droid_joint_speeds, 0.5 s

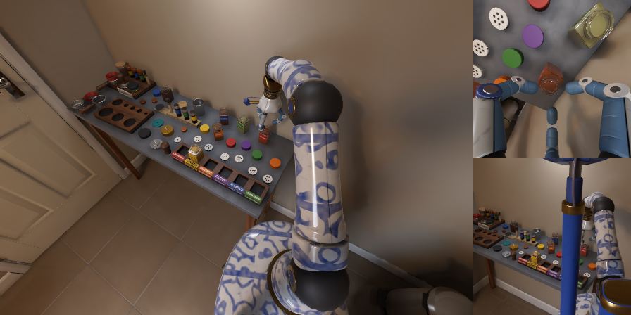R joints -10 45 0 69 0 66 34, 626 100 931, 0 0 -100, 92 -40 0, 47, tips 0 -32 133, 27 15 132, -28 16 133. Torso joints 505. Base. Camera 12 159 1519, 58 7 -81, 11 -99 0

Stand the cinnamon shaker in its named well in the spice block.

[0.01, 0.06, -0.01, 0.10, 0.00, -0.16, 0.01, 0.66, 0.000, 0.000, 0.000, 0.000, 0.000, 0.000, 0.000, 0.000, 0.000, 0.000, 0.000, 0.000, 0.000]
